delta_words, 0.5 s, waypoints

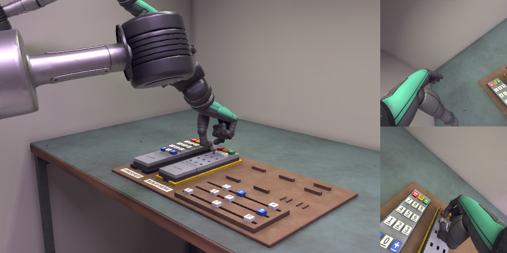R 57 330 1013, -1 100 0, 74 0 67, 3, tips 17 33 107, 19 57 108, 7 44 64, -10 42 57, -22 41 52. L -108 98 1190, 0 100 0, -71 0 -70, 96, tips 15 12 123, 21 -106 124, 4 -106 125, -13 -107 122, -28 -104 102. Base. Camera 378, 0 26 96, 100 1 0

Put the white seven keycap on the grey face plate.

R down 7 away 2 tipaway 0 close 3t500503498i501496498m500500500r500500500l500500500 L right 0 B500500500
